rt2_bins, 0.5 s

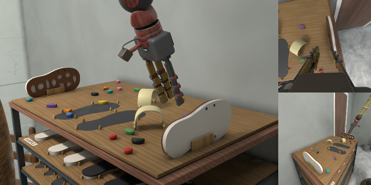R 555 -245 159, 39 -7 -92, -24 -97 -4, 40. Base. Camera -96 -752 369, 70 67 -24, 69 -72 -3

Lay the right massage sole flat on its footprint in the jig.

0 103 97 120 122 121 150 177 128 128 128
